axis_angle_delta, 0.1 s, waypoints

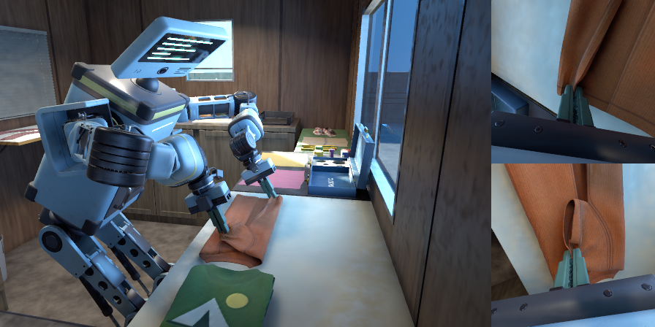R 409 -205 836, 40 -2 -91, 91 -5 40, 3. L 517 101 825, 50 -3 -87, -86 6 -50, 3. Base. Camera 605 -1037 1256, -15 95 -27, 99 16 -1

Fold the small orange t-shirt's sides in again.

right position: 0.0 0.0 0.0; rotation: -0.16 -0.99 -0.01 0.1; gripper: 1.3
left position: 0.1 0.0 0.0; rotation: -0.45 0.87 -0.19 0.5; gripper: 1.3
